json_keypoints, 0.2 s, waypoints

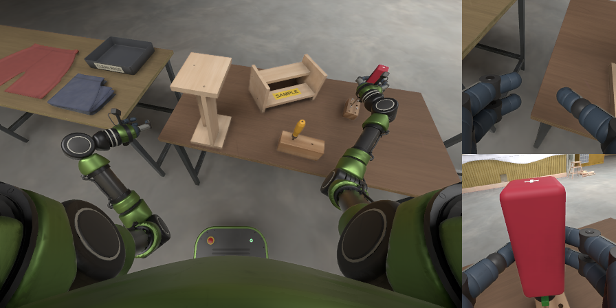R 766 -644 204, 79 -59 -15, -60 -80 -1, 35, tips 0 -26 144, 12 26 146, -12 26 146. L 548 368 173, 85 0 -52, 0 -100 0, 33, tips 0 26 145, 12 -25 147, -12 -24 146. Base. Head 0 60. Camera 100 -1 700, 50 0 -87, 0 -100 0
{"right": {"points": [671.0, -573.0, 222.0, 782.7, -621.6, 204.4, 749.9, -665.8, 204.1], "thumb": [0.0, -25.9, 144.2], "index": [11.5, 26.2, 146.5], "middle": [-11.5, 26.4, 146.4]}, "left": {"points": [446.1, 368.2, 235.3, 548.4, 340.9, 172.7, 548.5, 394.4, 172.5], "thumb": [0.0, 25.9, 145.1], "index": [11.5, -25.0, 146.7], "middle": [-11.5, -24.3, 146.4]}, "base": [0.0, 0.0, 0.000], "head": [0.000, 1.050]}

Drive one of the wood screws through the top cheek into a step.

{"right": {"points": [669.9, -572.2, 213.4, 777.0, -626.7, 194.4, 753.1, -658.9, 194.4], "thumb": [0.0, 7.7, 128.7], "index": [11.5, -4.7, 133.5], "middle": [-11.5, -4.5, 133.6]}, "left": {"points": [446.2, 368.6, 235.4, 548.3, 340.9, 172.7, 548.4, 394.8, 172.3], "thumb": [0.0, 26.2, 145.2], "index": [11.5, -25.5, 146.1], "middle": [-11.5, -24.7, 146.5]}, "head": [-0.002, 1.051]}
